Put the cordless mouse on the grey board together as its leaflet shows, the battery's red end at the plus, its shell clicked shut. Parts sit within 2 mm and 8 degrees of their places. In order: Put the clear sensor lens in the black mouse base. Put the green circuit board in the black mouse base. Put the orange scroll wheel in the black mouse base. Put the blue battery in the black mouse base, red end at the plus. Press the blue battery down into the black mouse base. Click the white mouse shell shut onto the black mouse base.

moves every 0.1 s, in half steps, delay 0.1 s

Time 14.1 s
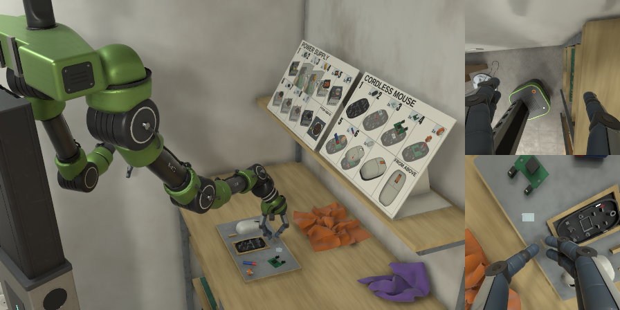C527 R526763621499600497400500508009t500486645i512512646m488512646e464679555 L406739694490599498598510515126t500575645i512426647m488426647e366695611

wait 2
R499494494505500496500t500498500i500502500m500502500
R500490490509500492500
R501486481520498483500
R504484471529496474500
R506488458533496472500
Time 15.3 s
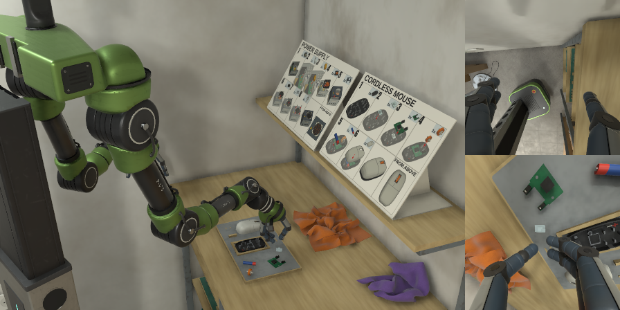C527 R528760611515598515401514505013t500485645i512514646m488514646e453692535 L406739694490599498598510515126t500575645i512426647m488426647e366695611

R509510477471498523500
R505510484480498517500
R501506488487498511500
hold
hold
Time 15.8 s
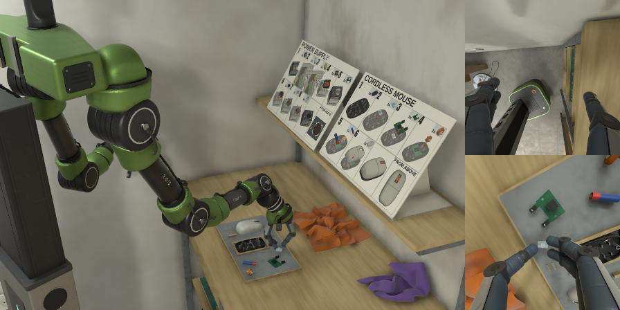C527 R530763606500600498400500502013t500484645i512514646m488514646e460688541 L407740694490599498598511515126t500575645i512426647m488426647e366695611

R500500497500500500500
hold
hold
hold
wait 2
R498504499500504500500
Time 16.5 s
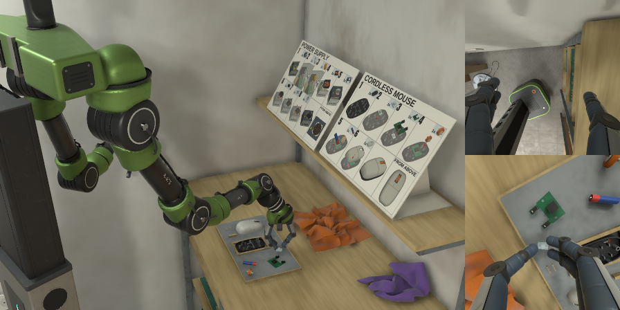C527 R530763606500600497400500502013t500484645i512514646m488514646e460687542 L407739694490599498598510515126t500575645i512426647m488426647e366695611

R499508502
R499512502500504500500
R500512500
R500512497
R500512497
